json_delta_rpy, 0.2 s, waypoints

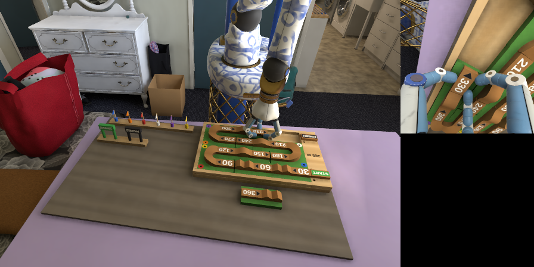R 354 67 38, 2 -3 -100, 100 -7 2, 33, tips 0 -29 133, 19 13 131, -19 13 132. Base. Camera 1018 -97 594, -76 -5 -65, -7 100 0

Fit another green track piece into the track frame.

{"arm": {"position": {"x": 0.1, "y": 0.1, "z": 7.8}, "grip": 0.30, "thumb": {"thumb_x": 0.0, "thumb_y": -5.0, "thumb_z": 0.0}, "index": {"index_x": 7.0, "index_y": 3.0, "index_z": 0.0}, "middle": {"middle_x": -7.0, "middle_y": 3.0, "middle_z": 0.0}}, "base": {"forward": -0.1, "left": 0.3, "turn_left": 0.0}}
